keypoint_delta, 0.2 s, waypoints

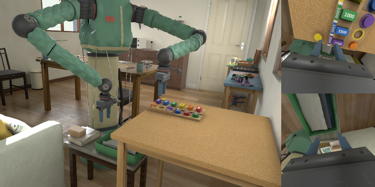R -195 511 1174, 0 100 0, -46 0 -89, 60. L 137 321 1137, 0 100 -1, -46 0 -89, 40. Base. Camera 1151, 1 28 96, 100 -5 0

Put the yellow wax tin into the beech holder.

L511505521497501498501501506 B500500500
